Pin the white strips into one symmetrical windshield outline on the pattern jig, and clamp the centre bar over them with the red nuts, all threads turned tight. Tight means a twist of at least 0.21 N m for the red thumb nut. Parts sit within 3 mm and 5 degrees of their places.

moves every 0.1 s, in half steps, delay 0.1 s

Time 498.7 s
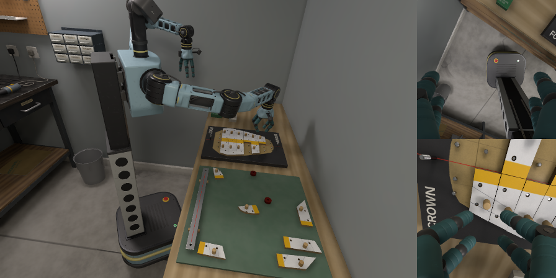C532 R581644516498599511400500490032t519476631i519524631m481523631r481477631e525586457 L475594590500600500539500408112t519566631i519434631m481434631r481566631e404531618

R455484405502470501500r500499500
R440494375502460501500
R430498353499454502500
R423500339499450502500
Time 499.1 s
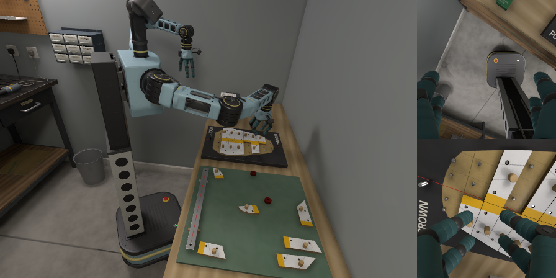C532 R574642501497599511404501474031t519476631i519524631m481524631r481476631e523587442 L475594590500600500539500408112t519566631i519434631m481434631r481566631e404531618

R420500335499448502500
R421500333500448504500
R421500333500448504500
R423500334500448504500
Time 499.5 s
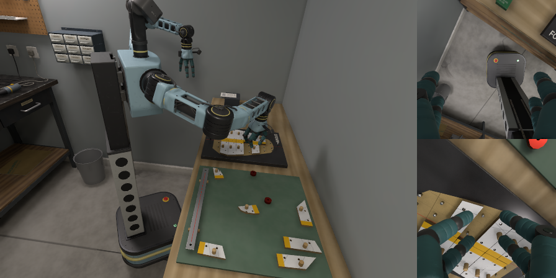C532 R559642469494599510418501443031t519476631i519524631m481524631r481476631e507583411 L475594590500600500539500408112t519566631i519434631m481434631r481566631e404531618

R423500334498448504500
R423500334499446502500
R422500332499446502500
R422498332501448503500
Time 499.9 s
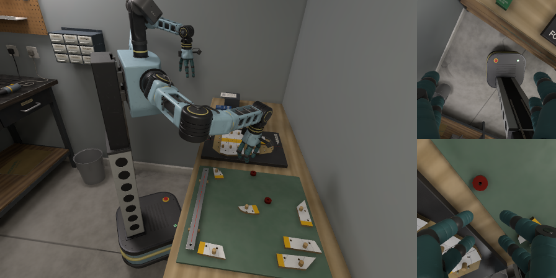C532 R547642441491599508439501421031t519476631i519524631m481524631r481476631e488574395 L475594590500600500539500408112t519566631i519434631m481434631r481566631e404531618

R424498332498448504500e391450460
R425498333498448504500e398458472
R425498333499448502500
R426500331499448502500
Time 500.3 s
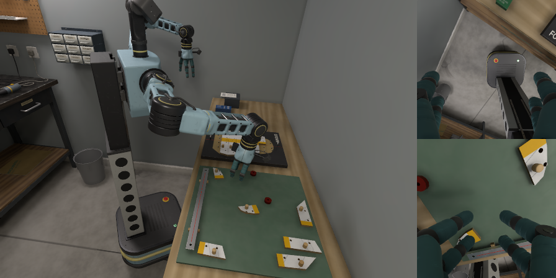C532 R536642417488599505462500408031t519476631i519524631m481524631r481476631e474568390 L475594590500600500539500408112t519566631i519434631m481434631r481566631e404531618

R426498331499448502500
R426498331499448502500
R426498331499448502500e443486501
R428498332497450501500e453494501
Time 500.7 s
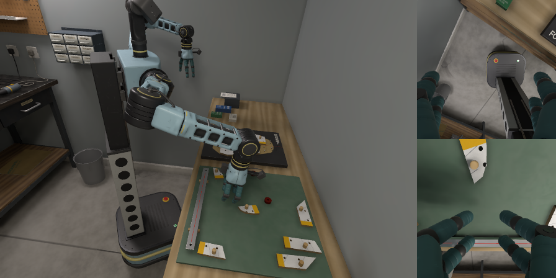C532 R522642384487599501495501400031t519476631i519524631m481524631r481476631e458561389 L475594590500600500539500408112t519566631i519434631m481434631r481566631e404531618

R431502336497450501500e467502501
R436520349497454501500e486512498
R443540367497460501500
R457554400497468501500
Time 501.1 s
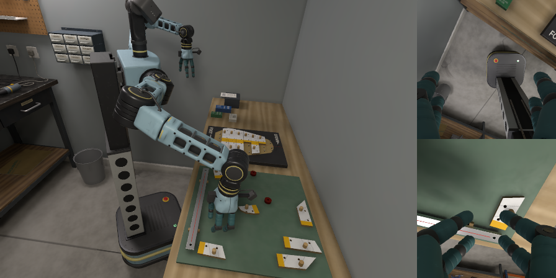C532 R512645358486599498522501403031t519476631i519524631m481524631r481476631e454563389 L475594590500600500539500408112t519566631i519434631m481434631r481566631e404531618

R469552427498476499500
R483536460
hold
R497504497
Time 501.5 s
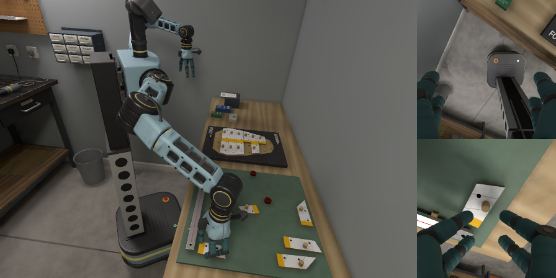C532 R508652348487599497532501405031t519476631i519524631m481524631r481476631e456566389 L475594590500600500539500408112t519566631i519434631m481434631r481566631e404531618

hold
hold
hold
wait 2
R500498504
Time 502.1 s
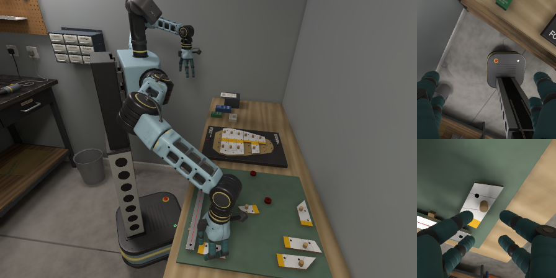C532 R508652348487599496532500405031t519476631i519524631m481524631r481476631e456566388 L475594590500600500539500408112t519566631i519434631m481434631r481566631e404531618

hold
hold
hold
hold
R496512505t500505500i500495500m500495500r500505500
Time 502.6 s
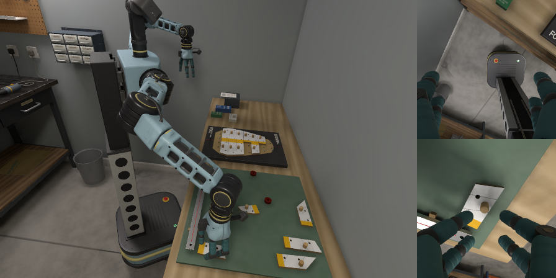C532 R508652349487599496532500405031t519476631i519524631m481524631r481476631e456566388 L475594590500600500539500408112t519566631i519434631m481434631r481566631e404531618

R493524506
R494530504i500495500m500495500r500505500
R495526502t500505500i500495500m500495500r500505500
R497518501t500505500i500495500m500495500r500505500
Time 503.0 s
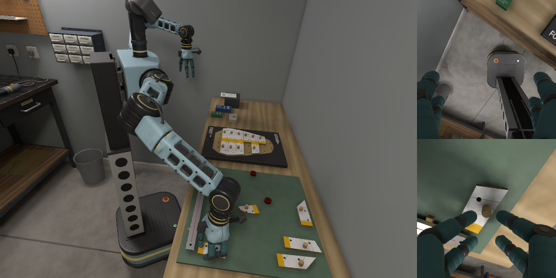C532 R507657349487599496532500405021t519482631i519519631m481518631r481482631e457567388 L475594590500600500539500408112t519566631i519434631m481434631r481566631e404531618

R497510501i500495500m500495500r500505500
R499504502t500505500i500495500m500495500r500505500
Rt500505500i500495500m500495500r500505500
Rt500505500i500495500m500495500r500505500
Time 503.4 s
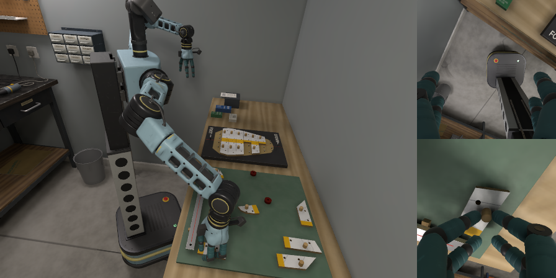C532 R507658349487599496532500405010t519487631i519514631m481513631r481487631e458567388 L475594590500600500539500408112t519566631i519434631m481434631r481566631e404531618

Rt500499500i500500499m500495500r500505500
Ri500500499m500495500r500505500
Rm500495500r500505500
Rt500502499i500498499m500499499r500501499
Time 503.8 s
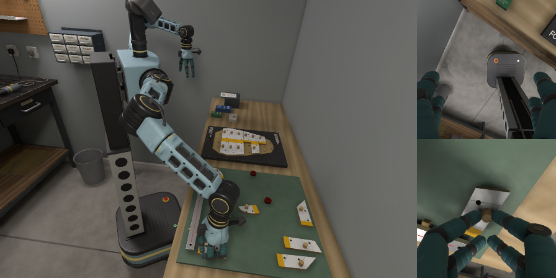C532 R507658349487599496532500405012t519486631i519514631m481507631r481493631e458567388 L475594590500600500539500408112t519566631i519434631m481434631r481566631e404531618

Rt500505498i500494498m500496498r500504498
hold
Rt500504499
hold
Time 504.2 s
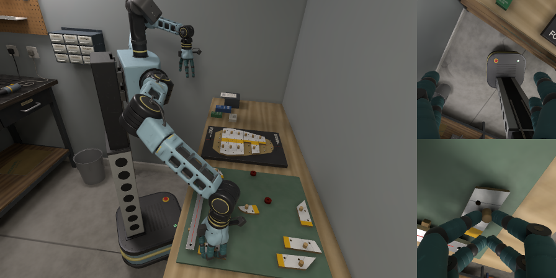C532 R507658349487599496532500405009t519488631i519513631m481507630r481493630e458567388 L475594590500600500539500408112t519566631i519434631m481434631r481566631e404531618

hold
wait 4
R497494501
R497488501
R497476501
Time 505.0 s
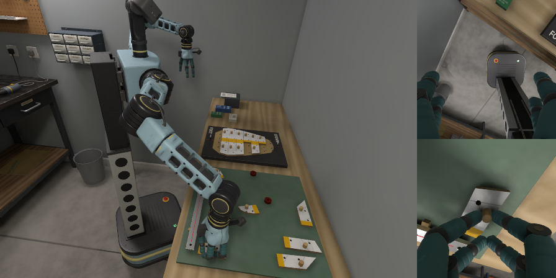C532 R507658349487599496532500405009t519488631i519513631m481507630r481493630e458567388 L475594590500600500539500408112t519566631i519434631m481434631r481566631e404531618

R497464501
R497452501
R497444501
R497452501e484490502
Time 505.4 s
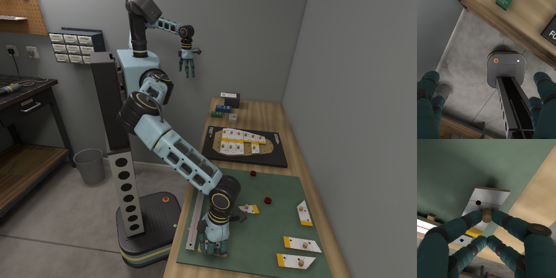C532 R507652349487599496532500405009t519488631i519513631m481507630r481493630e455564389 L475594590500600500539500408112t519566631i519434631m481434631r481566631e404531618

R498464504e488494501
R505464518500504500500e488492501
R513460534499510502500e492486503
R527466562500518500500e495488502
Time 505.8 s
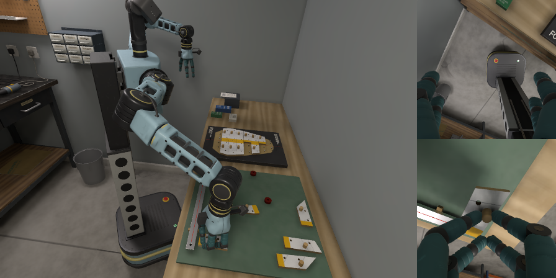C532 R508645350487599496531500405009t519488631i519513631m481507630r481493630e453563389 L475594590500600500539500408112t519566631i519434631m481434631r481566631e404530618

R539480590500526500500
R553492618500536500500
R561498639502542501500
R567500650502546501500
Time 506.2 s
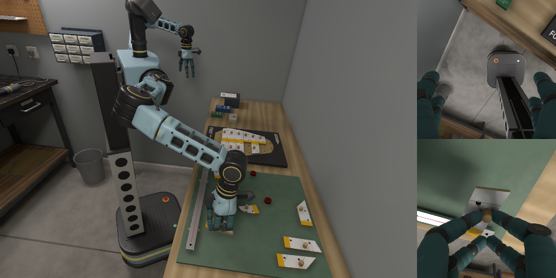C532 R514642363487599497519499402009t519488631i519513631m481507630r481493630e454561389 L475594590500600500539500408112t519566631i519434631m481434631r481566631e404531618

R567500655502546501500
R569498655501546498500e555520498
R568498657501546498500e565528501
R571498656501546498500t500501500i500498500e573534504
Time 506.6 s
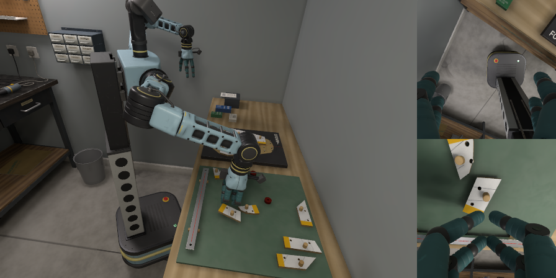C532 R527642392486599501489499401002t519491630i519509629m481507630r481493630e464563389 L475594590500600500539500408112t519566631i519434631m481434631r481566631e404530618

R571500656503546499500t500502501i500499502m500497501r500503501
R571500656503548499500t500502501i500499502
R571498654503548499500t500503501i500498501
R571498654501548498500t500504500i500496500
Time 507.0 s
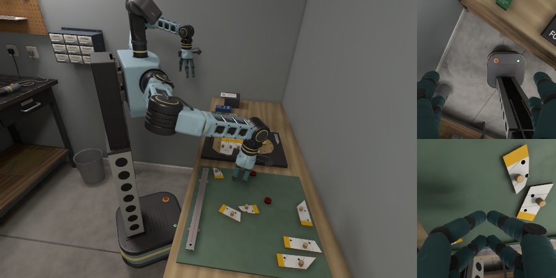C532 R539642418487599505462499407000t519493631i519508631m481507632r481493632e479570392 L475594590500600500539500408112t519566631i519434631m481434631r481566631e404531618

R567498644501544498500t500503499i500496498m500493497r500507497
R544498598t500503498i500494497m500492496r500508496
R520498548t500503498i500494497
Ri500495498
